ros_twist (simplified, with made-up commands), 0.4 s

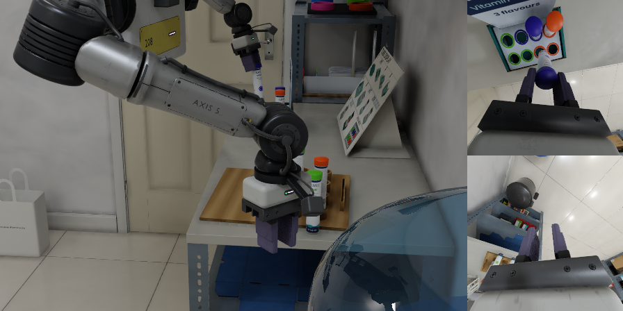R 480 -450 1072, 1 0 -100, -58 -81 0, 26. L 83 717 1081, 32 -6 -94, -13 -99 1, 33. Base. Camera 706 -1318 1528, -30 89 -34, 95 32 0

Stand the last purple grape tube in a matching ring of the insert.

right_twist: {linear: {x: 0.000, y: 0.000, z: 0.000}, angular: {x: 0.00, y: 0.00, z: 0.00}}
right_gripper: {position: 0.026}
left_twist: {linear: {x: 0.042, y: 0.106, z: -0.002}, angular: {x: -0.24, y: -0.04, z: 0.66}}
left_gripper: {position: 0.028}
cmd_vel: {linear: {x: 0.000, y: 0.000}, angular: {z: 0.000}}
